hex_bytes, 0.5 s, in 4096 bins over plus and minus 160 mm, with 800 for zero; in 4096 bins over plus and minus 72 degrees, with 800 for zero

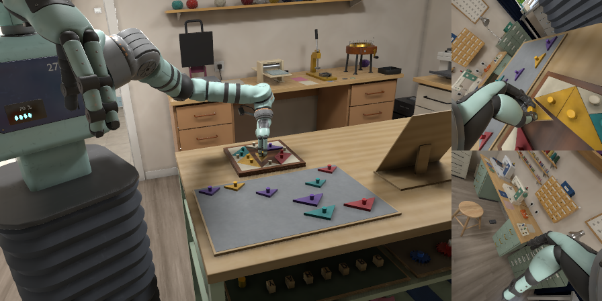R -138 79 310, -1 100 0, 64 0 -77, 81, tips 13 -10 103, 18 89 104, 3 90 105. L 98 467 1076, 0 100 1, -1 -1 100, 4, tips 13 -31 105, 21 -48 106, 5 -46 105. Base. Camera 522, -2 39 92, 100 6 0

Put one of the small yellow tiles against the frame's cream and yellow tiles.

8008008008008008000008008008008008008008008008007F87E98F38008017CEFFF800800800800800800800800800800800800
